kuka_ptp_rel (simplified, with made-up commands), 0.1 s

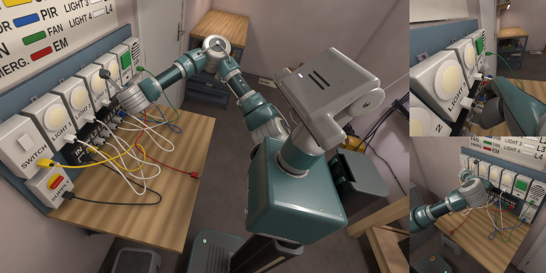R joints 121 39 -124 103 -123 89 -10, 648 -234 248, 70 0 -71, -1 -100 0, 14, tips 15 27 124, 15 68 125, 6 43 74, -10 40 66, -22 39 59. Torso joints 695. Base. Camera 253 312 738, 3 -71 -71, -97 -19 15

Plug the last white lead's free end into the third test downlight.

GRIP(12.4)
SET_thumb({thumb_x -0.2, thumb_y 1.4, thumb_z 0.1})
SET_index({index_x 0.2, index_y -2.0, index_z 0.0})
